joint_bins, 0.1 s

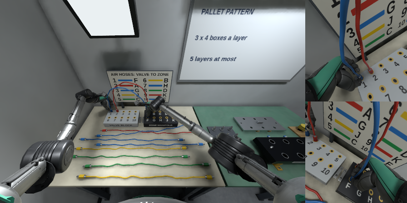R joints 46 10 -56 70 22 -59 50, 575 34 82, -2 18 -98, 100 8 -1, 4, tips 15 36 124, 23 53 125, 7 56 126, -10 42 60, -21 41 54. L joints 41 18 -1 52 34 -62 -15, 635 318 87, -4 -19 -98, -100 8 3, 19, tips 15 -30 124, 24 -64 125, 6 -64 125, -10 -40 66, -21 -39 59. Torso joints 399. Base. Head 0 40. Camera 91 0 617, 76 0 -65, 0 -100 0

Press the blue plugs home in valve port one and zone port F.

128 128 128 127 128 128 128 0 128 128 128 128 128 128 128 128 128 128 128 128 128 128 128 128 128 128 127 128 128 128 52 128 128 128 128 128 128 128 128 128 128 128 128 128 128 128 128 128 128 128 128 128
